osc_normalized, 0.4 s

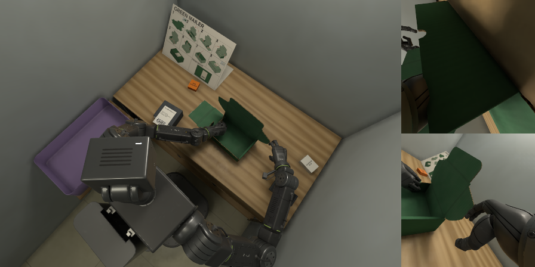R 559 -202 173, 28 29 -92, 68 62 40, 49, tips 13 8 104, 19 68 106, 5 71 105, -9 34 56, -18 33 49. L 535 81 55, 80 37 -47, -40 91 4, 0, tips 12 -31 104, 20 -43 105, 5 -42 105, -8 -36 47, -18 -35 43. Base. Camera 131 -141 1223, 23 22 -95, 70 -72 1

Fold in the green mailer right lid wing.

[-0.269, 0.248, -0.048, 0.153, -0.176, -0.165, -0.24, 0.000, 0.000, 0.000, 0.000, 0.000, 0.000, 0.000, 0.000, 0.000, 0.000, 0.000, 0.000, 0.000, 0.000, 0.000, -0.003, -0.002, 0.002, 0.000, 0.000, 0.000, 1.00, 0.000, 0.000, 0.000, 0.000, 0.000, 0.000, 0.000, 0.000, 0.000, 0.000, 0.000, 0.000, 0.000, 0.000, 0.000, 0.000, 0.000, 0.000]
